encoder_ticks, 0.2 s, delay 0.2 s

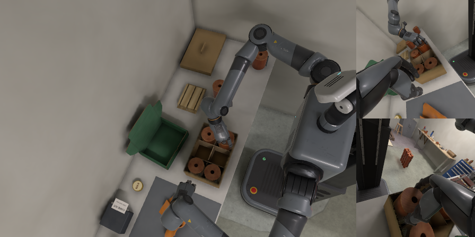R joints 82 42 -90 108 121 -53 -61, 386 42 141, -8 -5 -100, -62 79 1, 50, tips 16 1 124, 28 91 125, 6 45 64, -14 42 56. L joints -9 82 13 115 117 -78 -62, 428 365 243, 0 -1 -100, -17 99 -1, 26, tips 16 -25 124, 25 -68 125, 6 -68 125, -13 -40 67. Torso joints 726. Base. Camera 256 445 1468, 27 -29 -92, -91 -39 -14
2976,2529,1025,3282,3423,1448,1348,50,16,1,124,28,91,125,6,45,64,-14,42,56,1942,2980,2195,3351,3381,1157,1345,26,16,-25,124,25,-68,125,6,-68,125,-13,-40,67,726,0,0,2048

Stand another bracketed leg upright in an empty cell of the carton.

2950,2502,994,3251,3402,1481,1319,35,19,22,124,26,71,124,6,45,64,-13,42,56,1941,2981,2199,3351,3383,1155,1346,26,16,-25,124,25,-68,125,6,-68,125,-13,-40,67,724,0,0,2048
